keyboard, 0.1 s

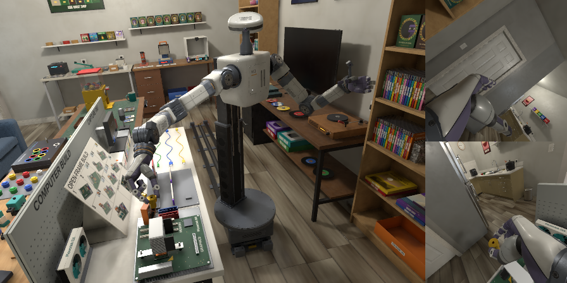R -213 458 616, 54 62 -57, -73 0 -69, 10, tips 14 29 124, 15 63 125, 6 45 63, -10 43 56, -22 42 51. L 588 311 1145, -73 -17 -66, -68 19 70, 96, tips 15 12 123, 21 -106 124, 4 -106 125, -13 -107 122, -28 -104 102. Base. Camera 740, -3 43 90, 100 8 0

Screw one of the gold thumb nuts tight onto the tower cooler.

R> a10 f2 w4 e1 x10
